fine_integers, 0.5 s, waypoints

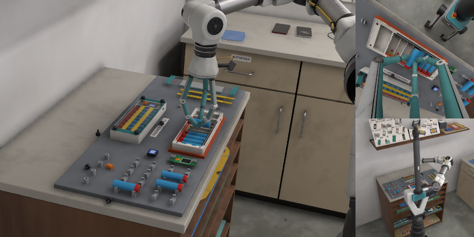R 484 -223 59, 0 0 -100, -7 100 0, 10, tips 0 -23 199, 4 3 199, -5 3 199. Base. Camera 110 1169 757, 27 -86 -43, -94 -33 7
48442,-22342,5940,-1055,31359,64,956,0,-2285,19866,399,321,19866,-470,298,19907,0,0,0

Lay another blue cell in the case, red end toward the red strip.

48477,-22464,5246,-696,31403,1,1022,0,-897,19460,-901,-779,19166,1030,-902,19107,-2,6,-2
